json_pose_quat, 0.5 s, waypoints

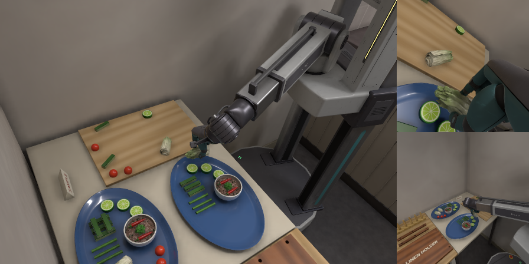R 547 222 92, 0 2 -100, 14 -99 -2, 10, tips 15 26 122, 15 69 123, 7 32 70, -8 29 64, -17 31 56. Base. Camera 804 892 879, -25 -67 -70, -96 26 9
{"arm": {"position": [0.547, 0.222, 0.092], "rotation": [0.012, -0.998, -0.069, 0.002], "gripper": 0.010, "thumb": [0.015, 0.026, 0.122], "index": [0.015, 0.069, 0.123], "middle": [0.007, 0.032, 0.070], "ring": [-0.008, 0.029, 0.064], "little": [-0.017, 0.031, 0.056]}, "base": [0.000, 0.000, 0.000]}

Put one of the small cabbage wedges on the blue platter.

{"arm": {"position": [0.517, 0.410, 0.090], "rotation": [0.015, -0.962, -0.272, 0.003], "gripper": 0.000, "thumb": [0.016, 0.037, 0.119], "index": [0.016, 0.060, 0.122], "little": [-0.016, 0.031, 0.057]}}
